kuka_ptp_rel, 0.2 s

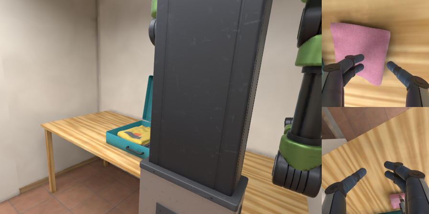R joints 0 -9 113 -14 -61 -158, 486 -248 208, 9 0 -100, -94 34 -8, 38, tips 0 -28 146, 12 27 147, -12 27 147. L joints -10 7 72 33 -79 85, 479 108 51, 2 12 -99, -13 -98 -13, 48, tips 0 33 145, 12 -32 147, -12 -32 147. Torso joints 794. Base. Camera -512 -159 636, 81 54 -23, 57 -82 6

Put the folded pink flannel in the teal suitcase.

R: GRIP(37.6)
L: PTP_REL {A1 -0.06, A2 0.63, A3 -2.52, A4 0.25, A5 1.59, A6 -1.03}
L: GRIP(48.0)
